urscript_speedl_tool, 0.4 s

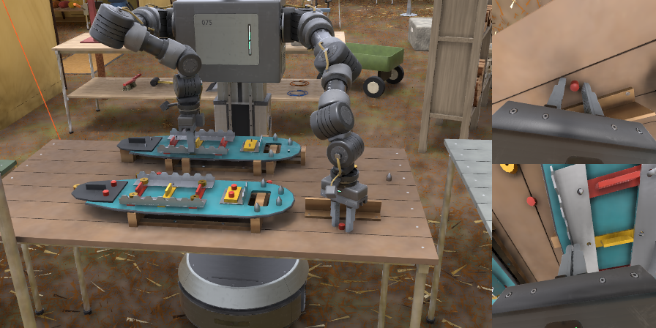R -195 659 1615, 0 100 0, 14 0 99, 2. L 226 721 1215, 1 100 0, -72 0 70, 32. Base. Camera 734, -1 41 91, 100 3 0

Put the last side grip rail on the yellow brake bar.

speedl(in_tool([0.000, 0.000, 0.001, 0.00, 0.01, 0.00]), a=5) # right
rq_move(216) # right
speedl(in_tool([-0.001, 0.000, 0.001, 0.00, 0.00, 0.00]), a=5) # left
rq_move(255) # left
set_base([0.000, 0.000, 0.000])
